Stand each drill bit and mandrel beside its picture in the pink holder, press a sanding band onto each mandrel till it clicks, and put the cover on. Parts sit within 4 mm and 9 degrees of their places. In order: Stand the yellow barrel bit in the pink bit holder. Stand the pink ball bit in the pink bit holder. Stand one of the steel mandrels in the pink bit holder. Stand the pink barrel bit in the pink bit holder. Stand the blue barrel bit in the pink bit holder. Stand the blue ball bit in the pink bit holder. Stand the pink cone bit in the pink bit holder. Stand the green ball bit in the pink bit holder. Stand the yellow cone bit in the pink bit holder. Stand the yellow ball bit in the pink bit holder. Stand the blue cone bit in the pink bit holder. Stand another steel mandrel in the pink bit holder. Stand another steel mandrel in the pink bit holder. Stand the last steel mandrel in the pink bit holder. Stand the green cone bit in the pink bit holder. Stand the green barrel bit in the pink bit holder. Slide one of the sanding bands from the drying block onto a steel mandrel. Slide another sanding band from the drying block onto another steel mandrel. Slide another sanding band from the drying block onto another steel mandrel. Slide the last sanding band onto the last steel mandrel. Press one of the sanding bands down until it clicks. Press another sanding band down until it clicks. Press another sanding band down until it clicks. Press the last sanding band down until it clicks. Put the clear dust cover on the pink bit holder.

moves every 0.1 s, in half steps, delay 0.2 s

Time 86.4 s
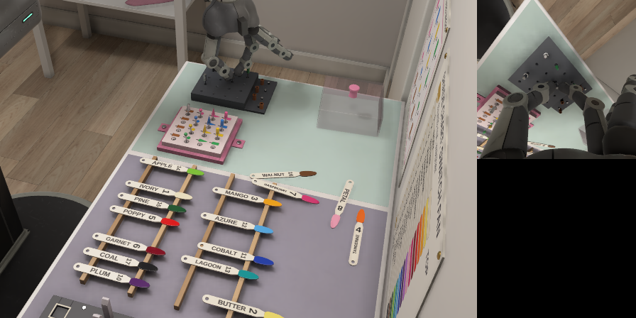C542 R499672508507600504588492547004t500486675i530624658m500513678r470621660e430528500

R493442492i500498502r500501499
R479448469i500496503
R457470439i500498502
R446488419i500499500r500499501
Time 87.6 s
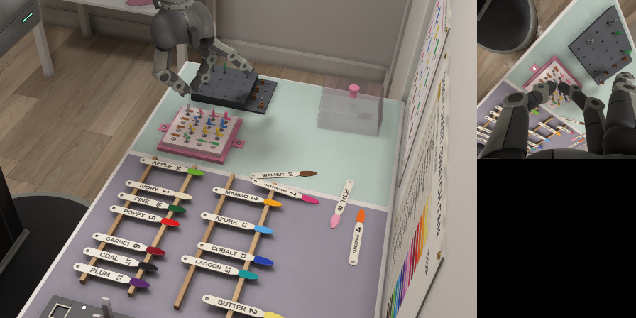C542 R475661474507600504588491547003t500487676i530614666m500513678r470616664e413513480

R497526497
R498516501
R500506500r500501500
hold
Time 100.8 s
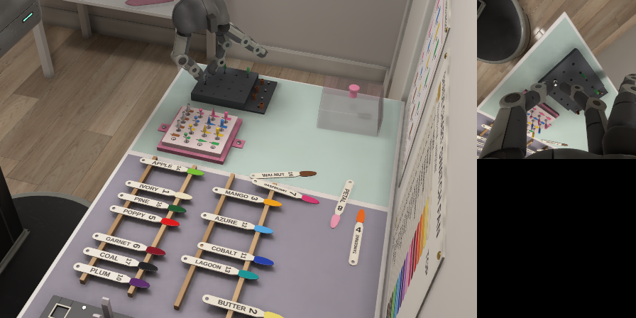C542 R484671505507600503588493547011t500482676i530622659m500516678r470624657e423522499

hold
hold
hold
Rt500505500i500502498m500494500
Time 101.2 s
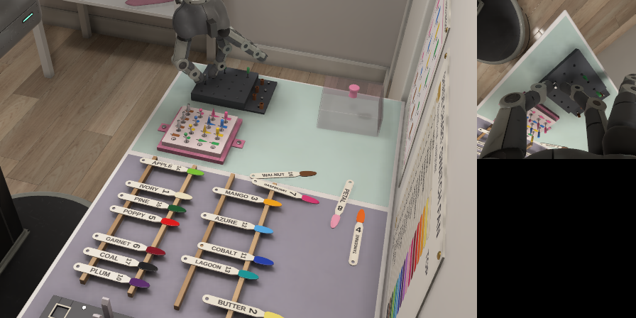C542 R484672505507600504588492547011t500482676i530622659m500516678r470624657e423522499

hold
Rt500505500
Rt500505500m500494500
Rt500502499i500502498m500496498r500499501
Rt500501499i500500499r500497502
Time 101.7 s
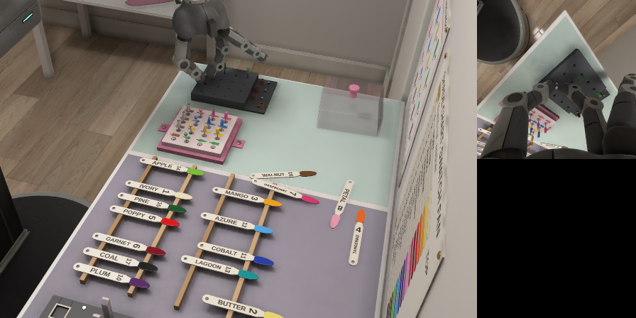C542 R484672505507600504588492547003t500486676i530621660m500512679r470624657e423522499

R497498499i500499500r500497503
R499486498r500497503
R499468498i500502498r500495504
R497448491r500497502
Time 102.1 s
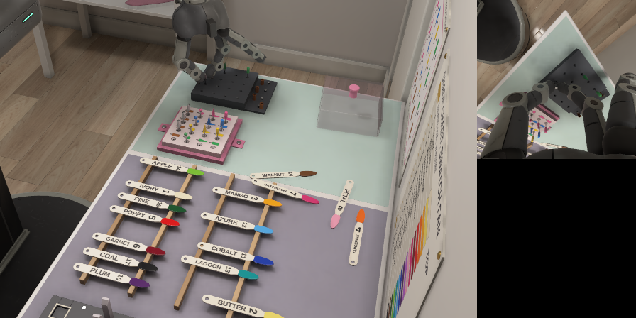C542 R484672505507600504588492547003t500485676i530617664m500511678r470622660e423522499

R491440474
R483458440
R474482409
R468496397
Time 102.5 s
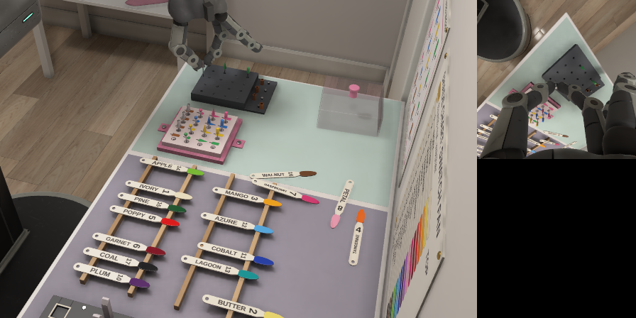C542 R482660498508600504588492547003t500485676i530615665m500511678r470614666e414515494

R468498397
R469500401
R472502404
R474506414
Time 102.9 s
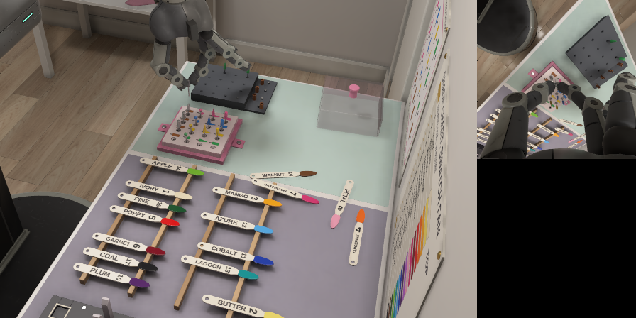C542 R475660476507600504588492547003t500485676i530615665m500511678r470613666e411512483

R478510427
R485524452
R491536476e529514492
R497534491e529514498
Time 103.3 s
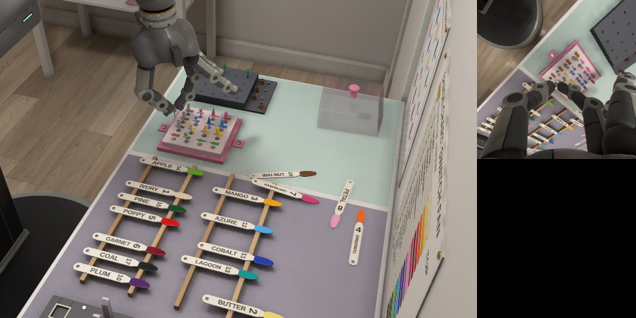C542 R471662461507600504588492547003t500485676i530615665m500511678r470613666e410512477

R499522498
hold
R500502500
hold
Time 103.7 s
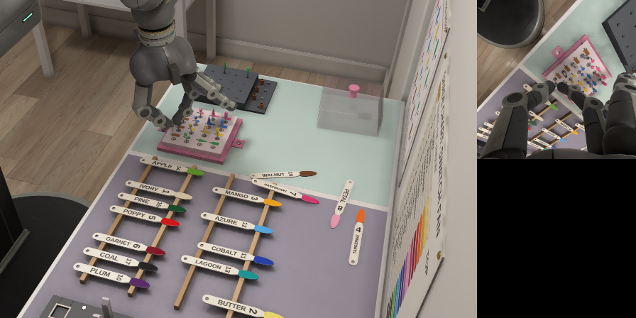C542 R470668459507600504588492547003t500485676i530615665m500511678r470613666e416515475

hold
R495500498
R492500494
hold
hold
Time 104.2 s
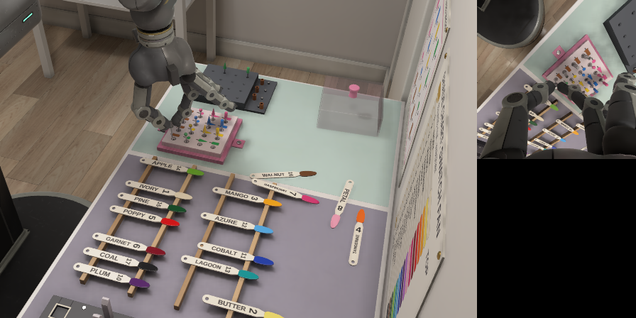C542 R469668458507600504588492547003t500485676i530615665m500511678r470613666e416515475

hold
R501500502
R505502502
R509502501
R506502500
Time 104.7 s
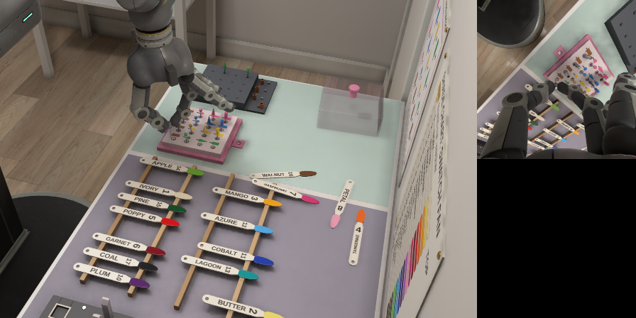C542 R469668458507600504588492547003t500485676i530615665m500511678r470613666e416515475

R502502499
R500506500
R500510500
R500512500
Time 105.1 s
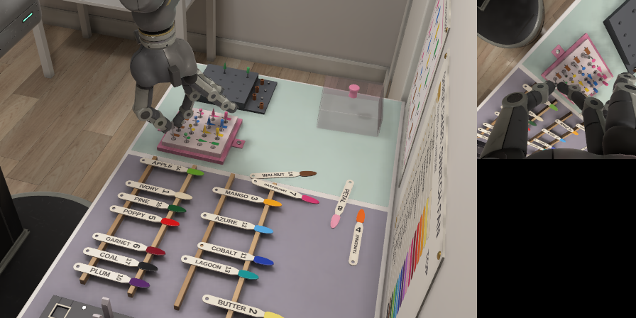C542 R470669459507600504588492547003t500485676i530615665m500511678r470613666e417516475

R500510500
R499510498
R499510498
hold
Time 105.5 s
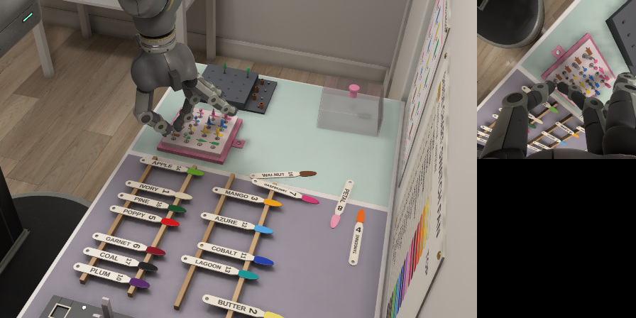C542 R470671459507600504588492547003t500485676i530615665m500511678r470613666e419517474

R500502500
hold
hold
Ri500504497m500498499r500505496
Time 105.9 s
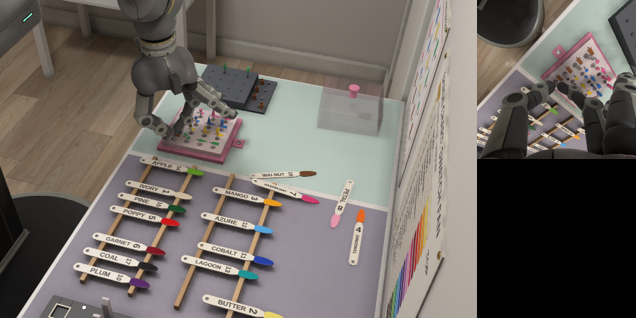C542 R470672458507600504588492547003t500485676i530615665m500511678r470613666e420517474

Rt500501500i500501499m500499500r500502499
Rt500499500i500501500m500501500r500501500
Rt500497500i500499501m500502500
Rt500496500i500499501m500503500
